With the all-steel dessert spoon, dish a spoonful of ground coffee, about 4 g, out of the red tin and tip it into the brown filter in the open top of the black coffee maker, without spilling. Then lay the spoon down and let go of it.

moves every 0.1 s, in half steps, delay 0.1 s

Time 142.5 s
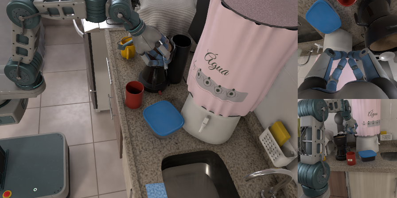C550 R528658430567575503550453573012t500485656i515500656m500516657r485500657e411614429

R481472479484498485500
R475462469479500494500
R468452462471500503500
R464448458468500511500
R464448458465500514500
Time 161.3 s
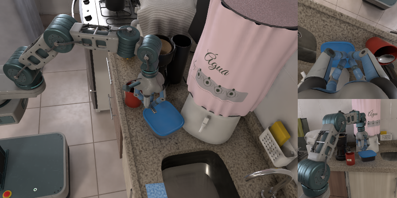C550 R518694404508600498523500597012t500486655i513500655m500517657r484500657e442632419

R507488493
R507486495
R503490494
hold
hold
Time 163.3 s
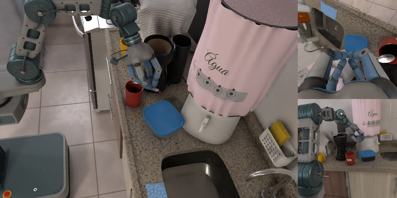C550 R515671411544575450527541587012t500486655i513500656m500517657r484500657e419618444

R476472533467498478500
R476476533469498479500
R479480531471498479500
R484484524478498484500
R489490516486500489500
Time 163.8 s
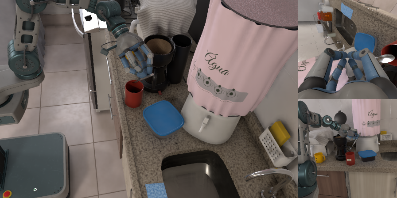C550 R510664419558549435535557574012t500486655i513500656m500517657r484500657e410616452

hold
R500500502
hold
hold
R494516511489500494500
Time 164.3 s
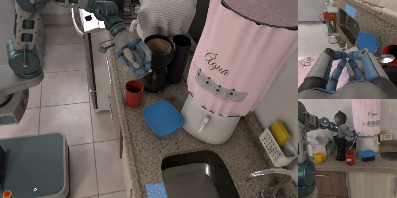C550 R509664419558548434536558573012t500486655i513500656m500517657r484500657e410616454

R488534520480500488500
R485552528474500486500
R484564526476500486500
R487572520478500488500
R489572518482500489500
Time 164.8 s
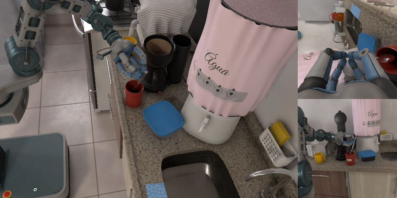C550 R506678425563525426544567560012t500486655i513500656m500517657r484500657e417621465

R494562511
R495550503
R498532498505502505500
R503520496512500510500
R503510492520500513500
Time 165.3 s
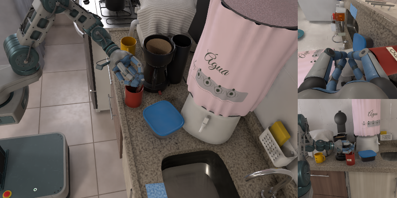C550 R506688426562528427542566562012t500486655i513500656m500517657r484500657e422626470

R504508490524500514500
R503506494522500514500
R502506498520500512500
R503506496517500509500
R503506494511500508500t500525484i465500472r539500470
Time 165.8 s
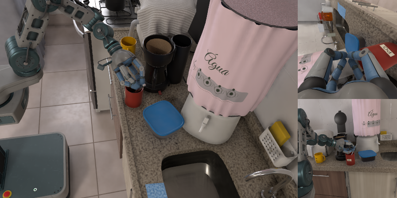C550 R506691425558546433537559572012t500486655i513500656m500517657r484500657e418621462

R502504498505500505500t500516489i475500481m500471479r529500479
R500500500t500499498i496500496m500493494r507500494
Rt500487502i513500502m500509500r490500500
Rt500484503i516500503m500512501r487500501
Rt500486503i517500503m500514501r485500502
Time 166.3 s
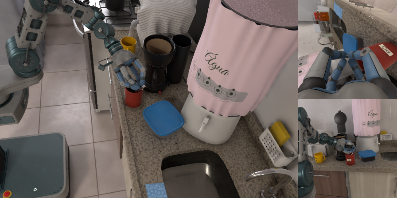C550 R506691425557548434536558573028t500476657i521500656m500522657r478500656e417620460

Rt500495501i508500501m500507501r493500501
Ri502500500m500502500
Rt500501500
R502500498500502500500i499500500r501500500
R505500495500506502500
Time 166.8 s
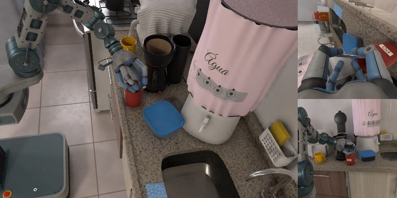C550 R506691424557548434536558573039t500471658i529500657m500529657r471500657e418620461

R510498491497510504500
R512498490497514506500
R509498493497512506500
R505500495499508504500
hold
